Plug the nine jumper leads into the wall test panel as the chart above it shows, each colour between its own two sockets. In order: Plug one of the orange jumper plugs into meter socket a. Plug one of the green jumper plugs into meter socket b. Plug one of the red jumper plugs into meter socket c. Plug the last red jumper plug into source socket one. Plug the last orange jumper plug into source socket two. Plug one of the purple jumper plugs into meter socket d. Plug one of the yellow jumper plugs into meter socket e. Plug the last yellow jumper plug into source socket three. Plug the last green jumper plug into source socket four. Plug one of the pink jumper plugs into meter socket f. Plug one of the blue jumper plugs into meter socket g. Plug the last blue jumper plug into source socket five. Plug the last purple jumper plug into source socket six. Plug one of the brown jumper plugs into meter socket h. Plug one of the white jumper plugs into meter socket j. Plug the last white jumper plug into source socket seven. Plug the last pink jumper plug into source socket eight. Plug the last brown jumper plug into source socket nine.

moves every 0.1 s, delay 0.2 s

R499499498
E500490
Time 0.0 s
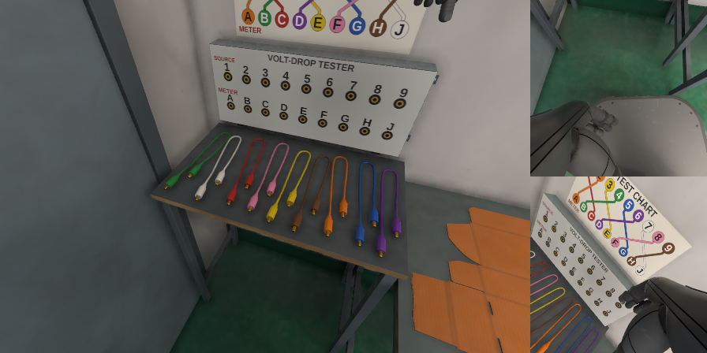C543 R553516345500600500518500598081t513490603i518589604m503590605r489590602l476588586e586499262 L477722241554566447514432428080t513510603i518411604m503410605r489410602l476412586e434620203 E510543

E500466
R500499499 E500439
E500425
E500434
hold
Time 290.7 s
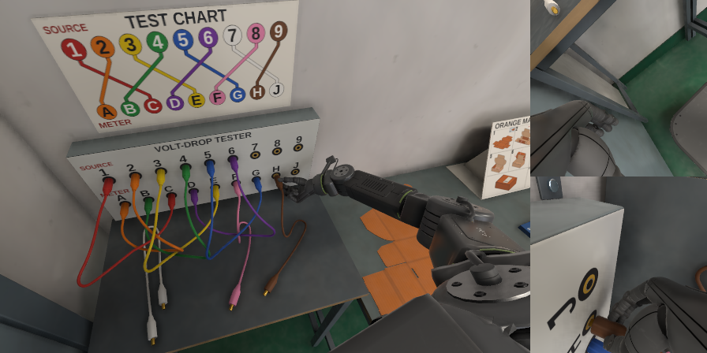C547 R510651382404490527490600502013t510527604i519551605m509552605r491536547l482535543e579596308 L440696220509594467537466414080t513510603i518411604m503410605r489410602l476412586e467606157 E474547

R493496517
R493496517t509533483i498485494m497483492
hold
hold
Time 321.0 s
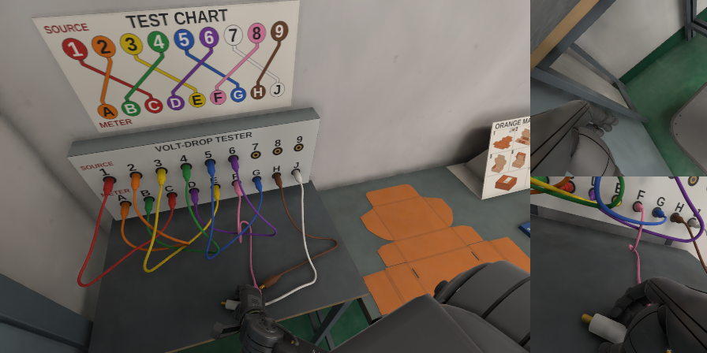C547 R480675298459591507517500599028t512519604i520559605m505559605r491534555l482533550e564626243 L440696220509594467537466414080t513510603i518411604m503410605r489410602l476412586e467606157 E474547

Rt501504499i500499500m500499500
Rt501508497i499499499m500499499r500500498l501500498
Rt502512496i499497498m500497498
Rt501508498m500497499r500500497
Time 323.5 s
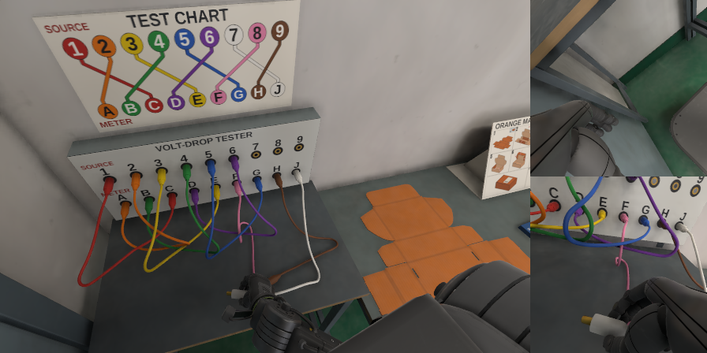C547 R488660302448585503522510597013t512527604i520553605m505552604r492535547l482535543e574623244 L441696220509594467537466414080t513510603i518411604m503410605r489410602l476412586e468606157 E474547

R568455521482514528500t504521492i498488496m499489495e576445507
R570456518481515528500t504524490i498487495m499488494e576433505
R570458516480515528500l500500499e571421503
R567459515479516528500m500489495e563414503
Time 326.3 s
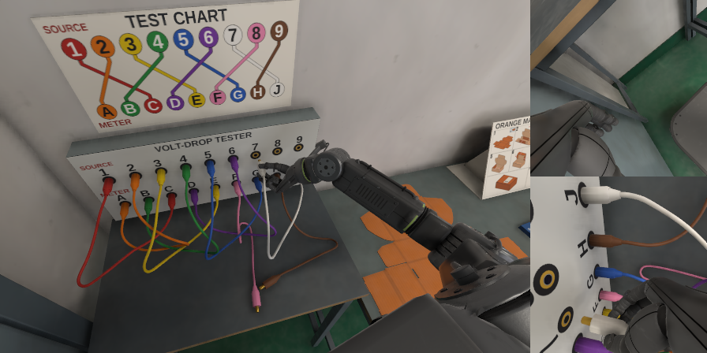C547 R496623369410500544494599488013t512528604i520554605m506552605r492536547l481535542e585603296 L440696220509594467537466414080t513510603i518411604m503410605r489410602l476412586e467606156 E474547

R499500498
R499500497
hold
R499499498
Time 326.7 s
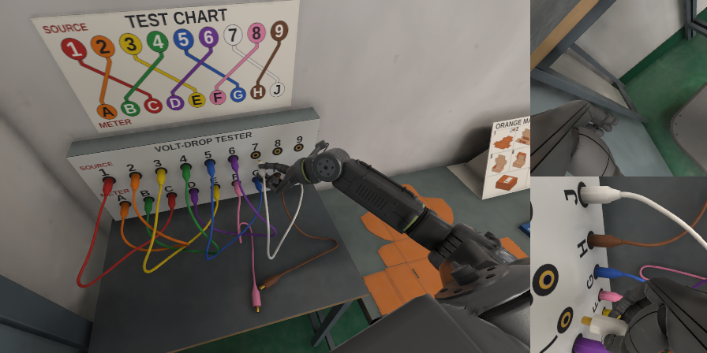C547 R496624368410500544494599488013t512528604i520554605m505552605r492536547l481535542e586603296 L440696220509594466537466414080t513510603i518411604m503410605r489410602l476412586e467606156 E474547

hold
hold
R499499502501497500500
R499499505501495500500
R498498507502493500500
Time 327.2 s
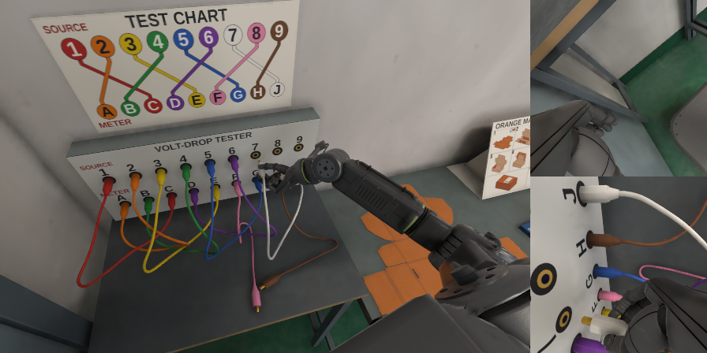C547 R496624368410500544494599488013t512528604i520554605m505552605r492536547l481535542e585603296 L440696220509594467537466414080t513510603i518411604m503410605r489410602l476412586e467606156 E474547

R498498507502494500500
R498498505502495500500
hold
hold
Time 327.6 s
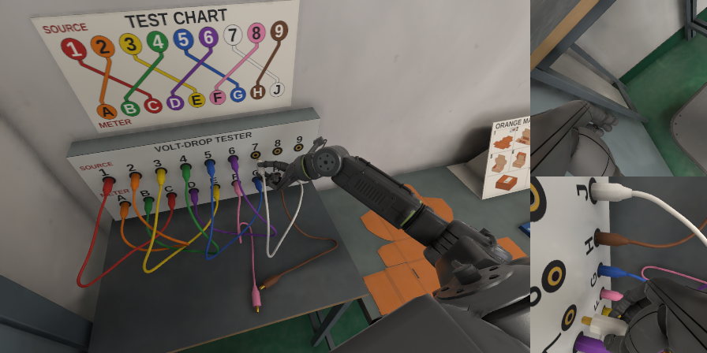C547 R495623370407499538495599490013t512528604i520554605m505552605r492536547l481535542e584603298 L440696220509594466537466414080t513510603i518411604m503410605r489410602l476412586e467606156 E474547

R500498499500500500500
hold
hold
R499499502500499500500
R498500506500498500500
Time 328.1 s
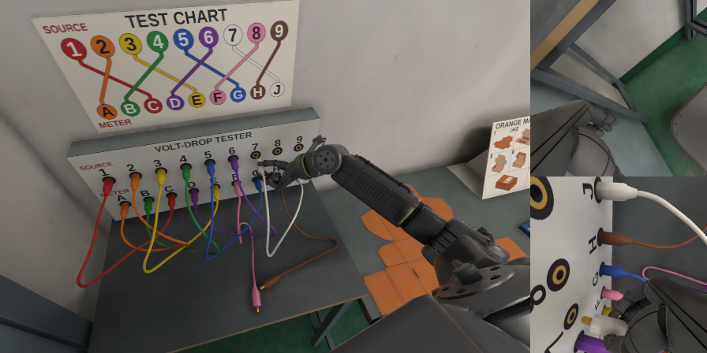C547 R495623371407499537495599490013t512528604i520554605m505552605r492536547l481535542e584603298 L440696220509594467537466414080t513510603i518411604m503410605r489410602l476412586e467606156 E474547

R498500508t504518494
R498500508
R497499507
R498499506
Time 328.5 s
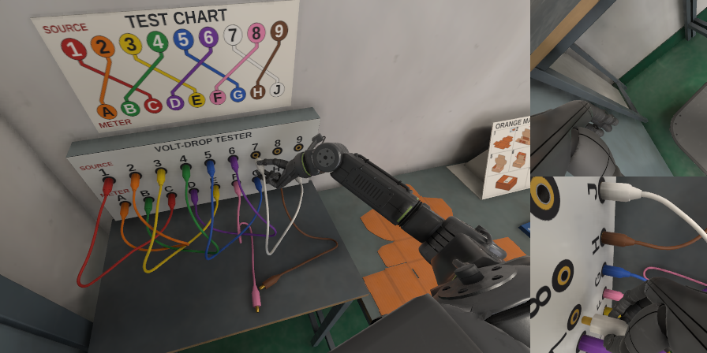C547 R495623372406499535495599490013t512528604i520554605m505552605r492536547l481535542e582603299 L440696220509594467537466414080t513510603i518411604m503410605r489410602l476412586e467606156 E474547

R498499506
R498499506
R498499505
hold
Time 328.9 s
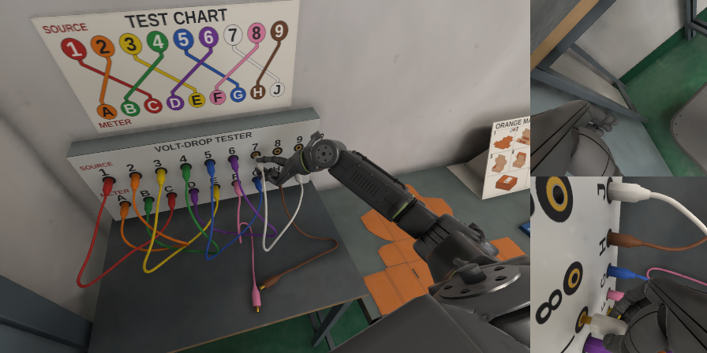C547 R495623375406499535495599489013t512528604i520554605m505552605r492536547l481535542e580603301 L440696220509594467537466414080t513510603i518411604m503410605r489410602l476412586e467606156 E474547

Rt504520492i499488496m500490496
Rt505523491i498487496m500489496
Rt505525489i498486495m500488495
hold
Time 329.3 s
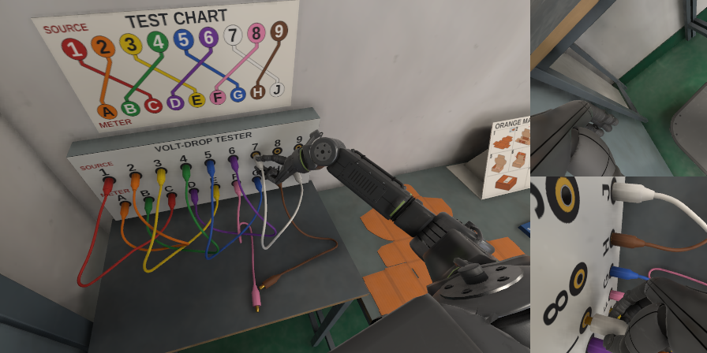C547 R494623376406499535495599489013t512528604i520554605m505552605r492536547l481535542e579603302 L440696220509594467537466414080t513510603i518411604m503410605r489410602l476412586e467606157 E474547

hold
hold
R498500504t506528486i498483494m499485493
R497500508t507535480i497480491m499482490
R496500511i497479491
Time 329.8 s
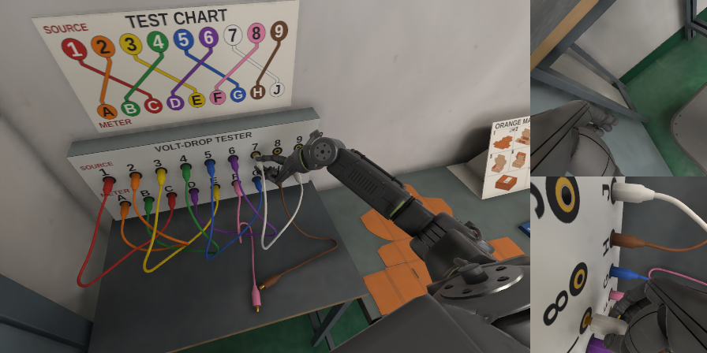C547 R494623376406499535495599489012t512528604i520554605m505552605r492536547l481535542e579603302 L440696220509594467537466414080t513510603i518411604m503410605r489410602l476412586e467606157 E474547

R496499514t508535479
R496498514t507536479m499481490
R496497516t507534481i492483493m499482491
R496497517t508531483i491485494m499483492
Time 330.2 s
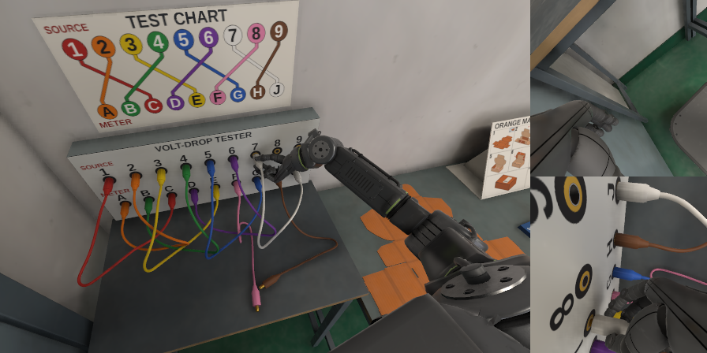C547 R493624378406499534495599489010t509529603i526551604m506552605r492536547l481535542e577603304 L440696221509594467537466414080t513510603i518411604m503410605r489410602l476412586e467606158 E474547

R496497517t508529486i492485495m497483493
Rt509527488m495484493
Rt511526489i497484495
R497497507t511525490i498484495
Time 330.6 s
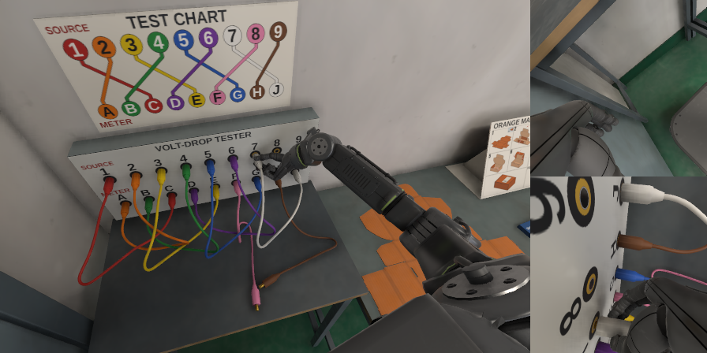C547 R493624381406500534495599488010t504531602i520553605m509554606r492536547l481535542e575603306 L440696221509594467537466414080t513510603i518411604m503410605r489410602l476412586e467606158 E474547

R498497501t512523491i498484495m498484493
R499498496t512522491i498485495
R500498493t511521492i498486495m498485493
Rt510520493i498486496m498486494
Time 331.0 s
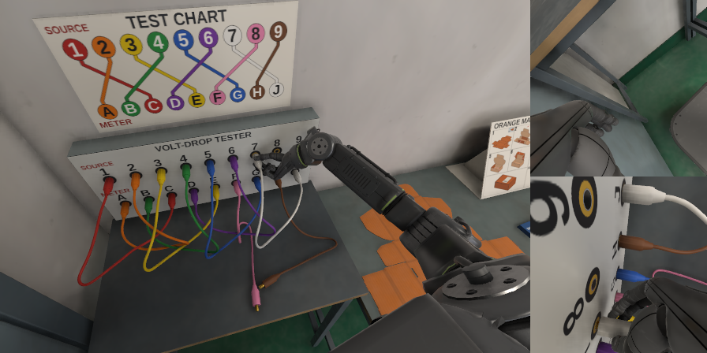C547 R493624379406500535495599489011t504531603i520554606m507554606r492536547l481535542e576603304 L440696220509594467537466414080t513510603i518411604m503410605r489410602l476412586e467606157 E474547

Ri498487496
Rt508520492m499487494
Rt507519493i497488496m499488495
R499499497t506517494i497489497m499489496
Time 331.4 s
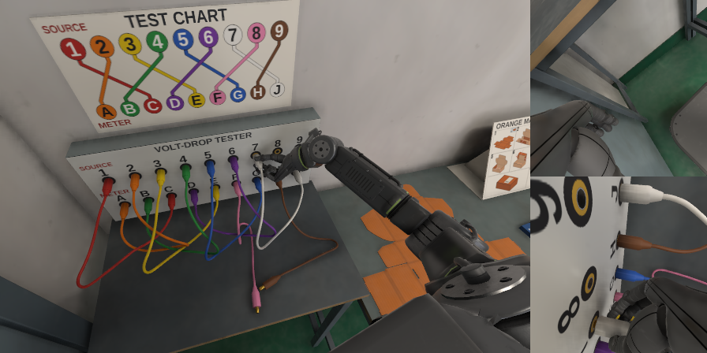C547 R494623377406499535495599489011t506530604i521553606m506553606r492536547l481535542e578603302 L440696220509594466537466414080t513510603i518411604m503410605r489410602l476412586e467606156 E474547

Rt505517494m499490495
Rt504513496i498492498m500492497
Rt501504499i499497499m500497499
R500499496t500499500i500501500m500501500
R501499492i500501500
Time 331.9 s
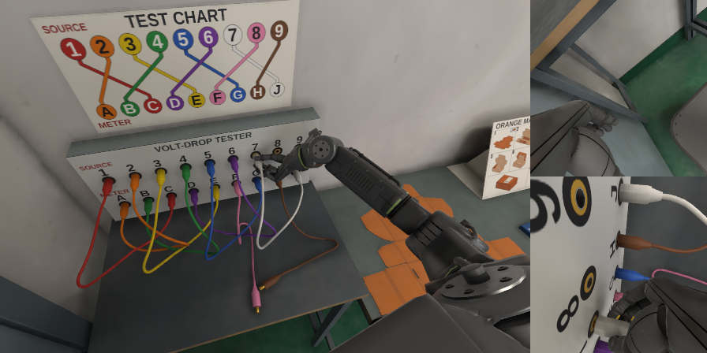C547 R494623377406499535495599489012t506529604i521554606m506553607r492536547l481535542e578603302 L440696220509594466537466414080t513510603i518411604m503410605r489410602l476412586e467606156 E474547

R503500488t500499500i500502500m500502500
R504500485t500498500i500502500m500502500
R504500485t501494500i500505499m500505499r500499501l500500501
R503500488t504494500i500503499m500504499r500499504l501498502
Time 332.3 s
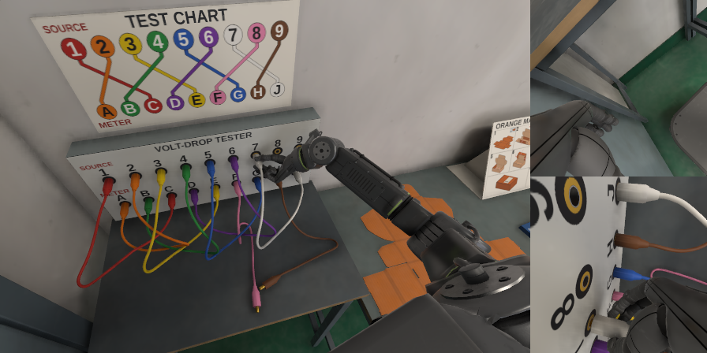C547 R494623376406499535495599489016t506527604i521556606m506555607r492536547l481535542e580603301 L440696220509594466537466414080t513510603i518411604m503410605r489410602l476412586e467606156 E474547

Rt505495501i499501500m500502499r500499503l500499503
Rt504498500i499499500r500499505l501499505
Rt503499500r500499504
Rr500499504l500500503
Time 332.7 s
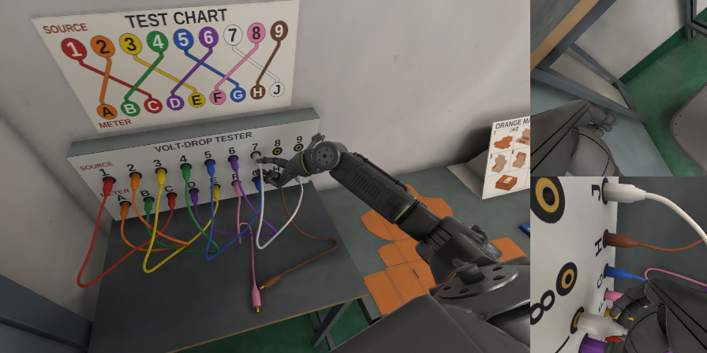C547 R495624373406499535495599489026t510521604i520559606m506559606r492535550l482534545e582603299 L440696220509594467537466414080t513510603i518411604m503410605r489410602l476412586e467606156 E474547

Rm500499499
Rl500500501
Rl501499502
Rr500500501
R500499500
hold
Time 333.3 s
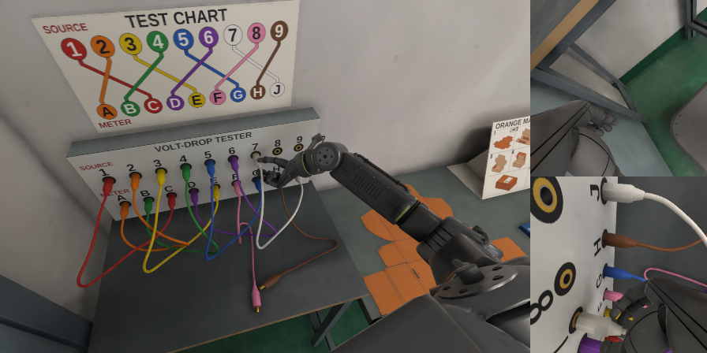C547 R495624373406499535495599489025t512520604i520558605m506558605r492534556l482533550e582603299 L440696220509594466537466414080t513510603i518411604m503410605r489410602l476412586e467606156 E474547

hold
R500499499
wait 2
Rt500504500i500495500m500496500
hold
Rt500504500i500494500m500496500
Rt500504500i500499499m500496500
Ri500500499m500496500
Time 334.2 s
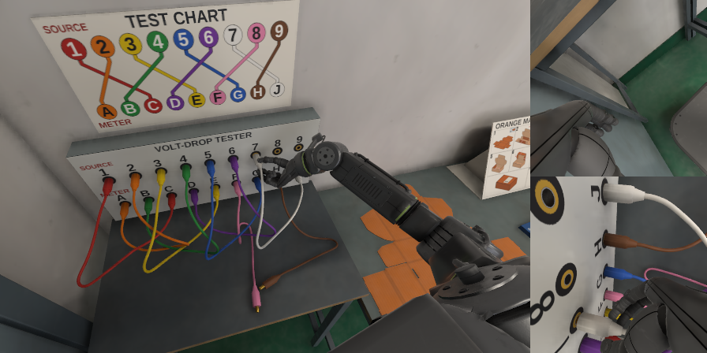C547 R495624373406499535495599489019t512524604i520555606m506555605r492534556l482533550e582603299 L440696220509594466537466414080t513510603i518411604m503410605r489410602l476412586e467606156 E474547

Rt500504500m500496500
Rt500499500m500495500
Rt501505499i499497500m499498499r500500499l500500499
Rt501510497i499495499m499496498r500500498l500500498
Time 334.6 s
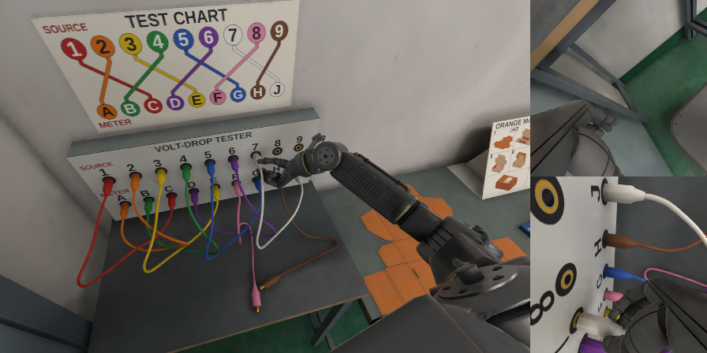C547 R495624373406499535495599489015t512525605i520555605m506551606r492534556l482533550e582603299 L440696220509594467537466414080t513510603i518411604m503410605r489410602l476412586e467606156 E474547

Rt502516495i499493499m499495497r500500497
Ri499494498m500494497l501500498
Rt503514495i499492498m500493497r500500498l501500498
Rm500492497r500500498
Rr500500498l500500498
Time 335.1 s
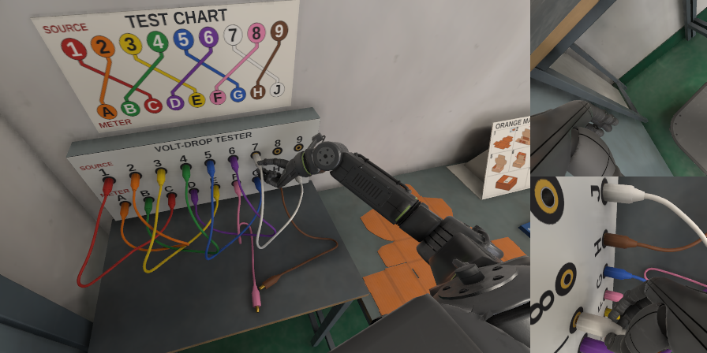C547 R495624373406499535495599490009t511530603i520553605m505550605r492533552l483533547e582603299 L440696220509594467537466414080t513510603i518411604m503410605r489410602l476412586e467606156 E474547

Rr500500498l500500498
Rt503511496i499493498m499494497r500500498
hold
Rr499501498l500501498
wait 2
R499499503
R498499506r500501499l500501499
R497499509t504512496i499492498
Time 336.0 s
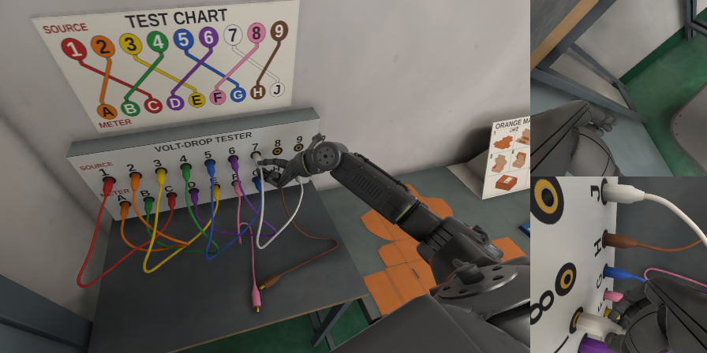C547 R495624373406499535495599489009t511530603i520553605m505549605r492534548l482534544e582603299 L440696220509594467537466414080t513510603i518411604m503410605r489410602l476412586e467606156 E474547

R496499512t505514495i499491497m500492496r500501499
R495499514t506516494i499490497m500491496r500501499
R495499516t507517494
R494499516t506517494
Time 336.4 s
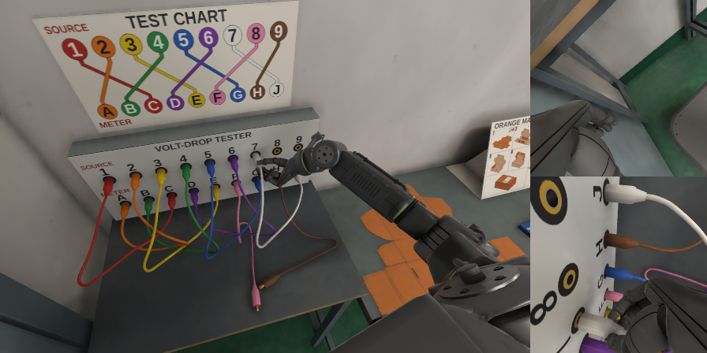C547 R495624375406499535495599489008t509530603i520553605m505550605r492535547l482535543e580603302 L440696221509594467537466414080t513510603i518411604m503410605r489410602l476412586e467606158 E474547

R495500515r500501500
hold
R496499512
R498500506
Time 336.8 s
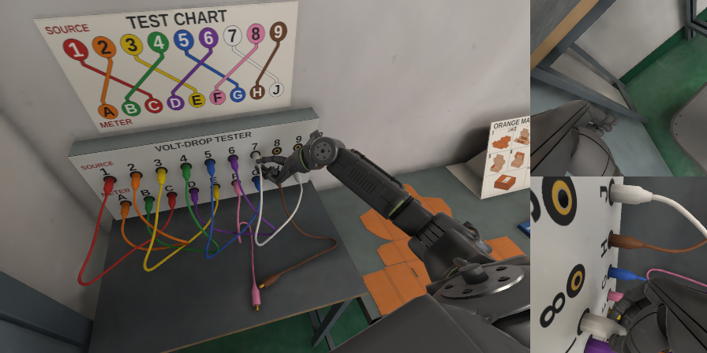C547 R494623377406499534495599489008t507531603i520553605m504550605r492536547l482535543e578603304 L440696221509594467537466414080t513510603i518411604m503410605r489410602l476412586e467606159 E474547

R499500500
R500500494
R501500491
R501500492
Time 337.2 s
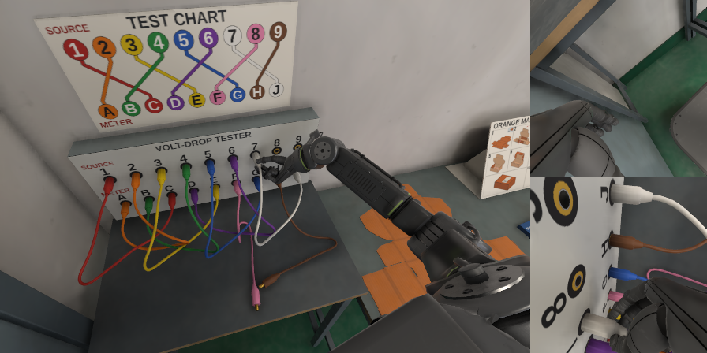C547 R495623376406499535495599489008t507531603i520553605m504551605r492536547l482535543e579603302 L440696221509594467537466414080t513510603i518411604m503410605r489410602l476412586e467606158 E474547

R501500493t505517494
hold
hold
Rt502517493m500492496
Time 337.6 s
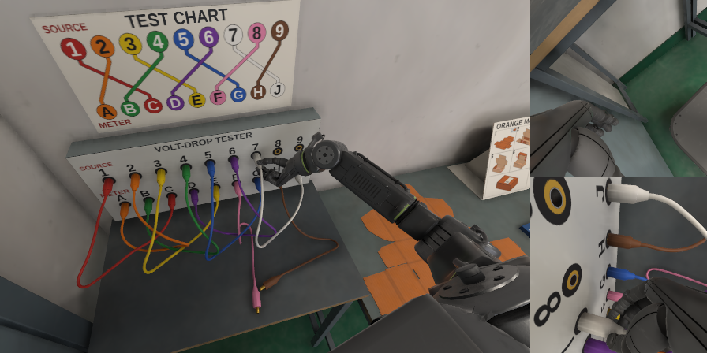C547 R495623373406499535495599490008t510530603i521553605m505549605r492536547l482535543e581603299 L440696220509594466537465414080t513510603i518411604m503410605r489410602l476412586e467606156 E474547

hold
Rt501513495i498493498m500494497
Rt500505498i499498499m499498499
Rt500499500i500501500m499500500
Rt500499500i500501500m500501500
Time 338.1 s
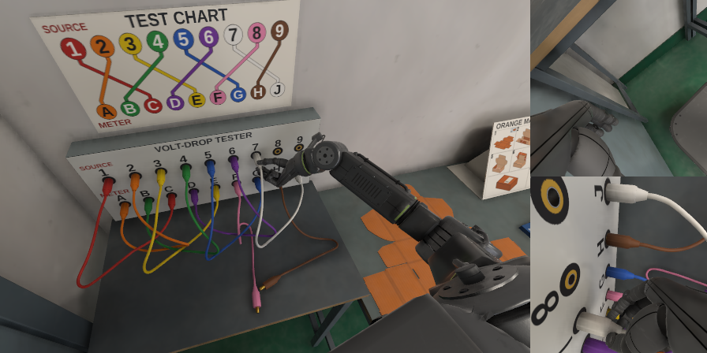C547 R495623373406499535495599490009t510530604i521553605m506550605r492536547l482535543e582603299 L440696220509594466537466414080t513510603i518411604m503410605r489410602l476412586e467606156 E474547

Rt500498500i500502500m500502500
Rt500498500i500502500m500503500
Rt500494500i500505500m500507500r500499501l500500501
Rt501491501i500506500m500508500r500500503l501498502
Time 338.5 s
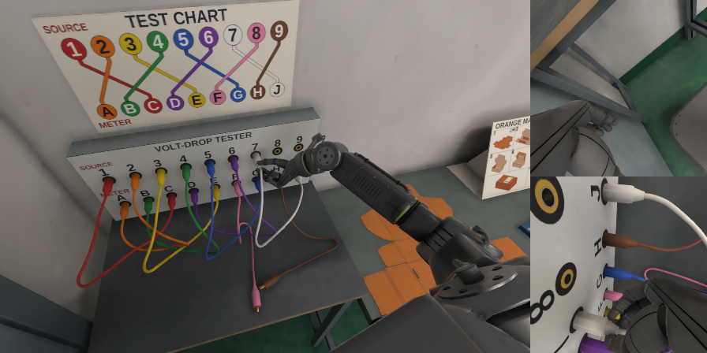C547 R495623373406499535495599489012t510528604i521555605m505551605r492536547l482535543e582603299 L440696220509594467537466414080t513510603i518411604m503410605r489410602l476412586e467606157 E474547

Rt502492501i499503500m500507500r500499504l500499504
Ri499501500l500499503
Rr500498504
Rr500499504l500500501
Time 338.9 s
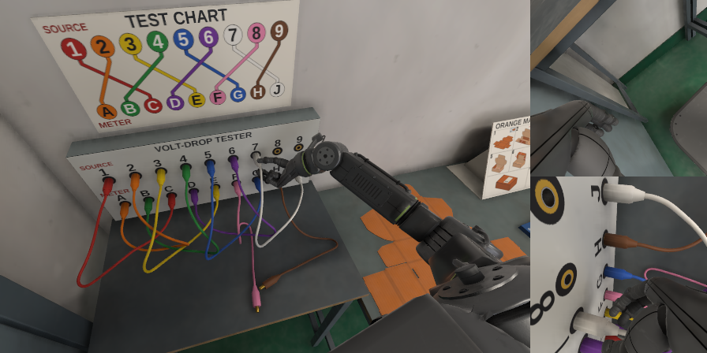C547 R495624373406499535495599489027t512520604i521560605m505559605r492535550l482533546e582603299 L440696220509594466537466414080t513510603i518411604m503410605r489410602l476412586e467606156 E474547

R501499499r500499503l500500501
R507497499l500500501
R515493497r500500501l500500501
R523481494l500500501
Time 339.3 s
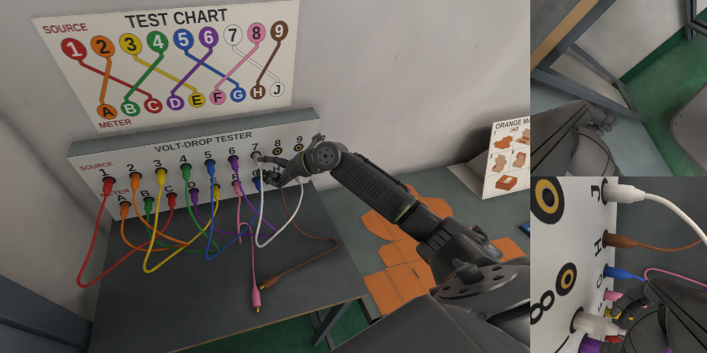C547 R496624373406499535495599489029t512519605i520560605m505560605r492534554l482533547e582603299 L440696220509594466537466414080t513510603i518411604m503410605r489410602l476412586e467606156 E474547

R528468490502497500500l500500501
R527456489510488499500l501500502
R522449489518478498500
R516443488525470498500
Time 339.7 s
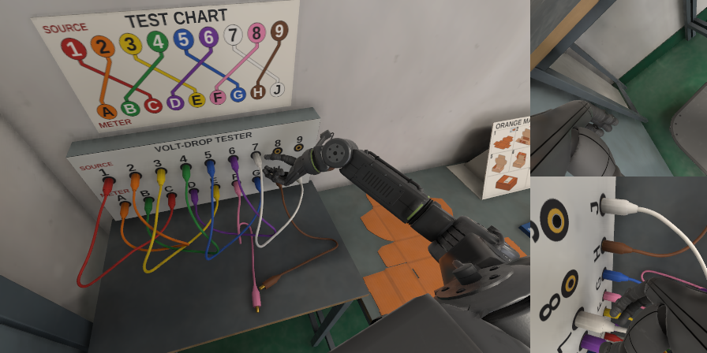C547 R503618371406499534495599490029t512519605i520560605m505560605r492534555l482533548e589598297 L440696220509594466537466414080t513510603i518411604m503410605r489410602l476412586e467606156 E474547

R512439486529466498500
R509440481531465499500
R507445475531464500500e510479507
R505456467532465502500e513479502
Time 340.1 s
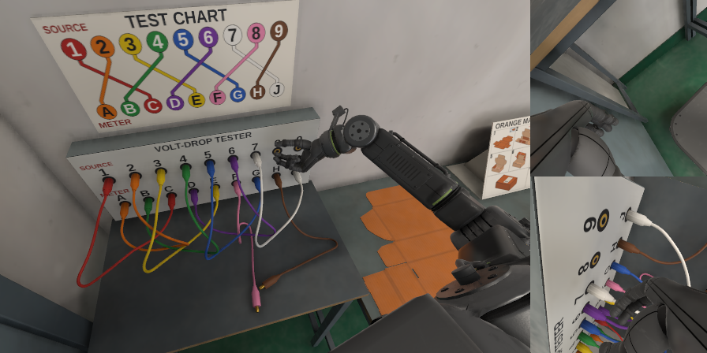C547 R508601367400496505497599514029t512519605i520560605m505560605r492534555l482533550e593591299 L440696220509594466537466414080t513510603i518411604m503410605r489410602l476412586e467606156 E474547

R504467459532465502500e517477497
R501481450533465503500e519482490
R499493442533466503500e518489485
R496506434533466504500
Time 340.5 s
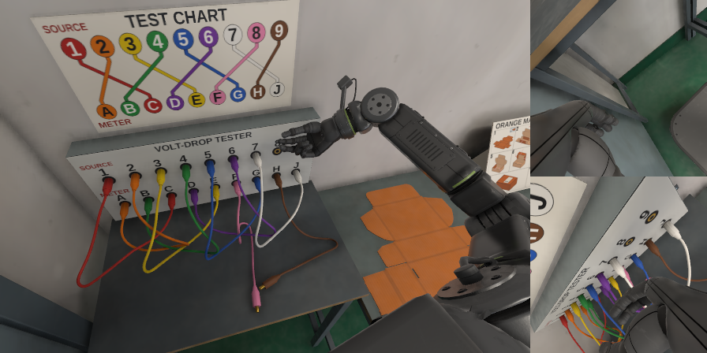C547 R510588356405500468486589543029t512519605i520560605m505560605r492534555l482533550e598585299 L440696220509594466537466414080t513510603i518411604m503410605r489410602l476412586e467606156 E474547

R495517428532466504500
R493526424532466504500
R492533424532466504500
R490538428532466504500
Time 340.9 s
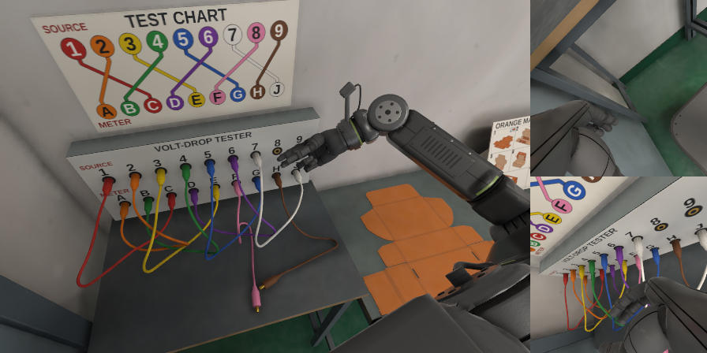C547 R509590336422514440464570562029t512519605i520560605m505560605r492534555l482533550e603586292 L440695220509594467537466414080t513510603i518411604m503410605r489410602l476412586e467606156 E474547

R489541434532466504500
R487543442532466505500
R485545449532465505500
R483547457531465505500e488517500
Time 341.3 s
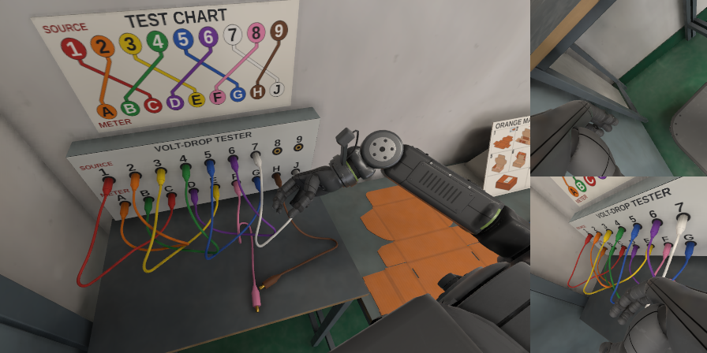C547 R507602314445535424439545565029t512519605i520560605m505560605r492534555l482533550e603593284 L440695220509594467537466414080t513510603i518411604m503410605r489410602l476412586e467606157 E474547

R482549464530464505500e485513508
R482551473529464505500
R481553481529464506500e475518516
R480554489528463506500e472517520
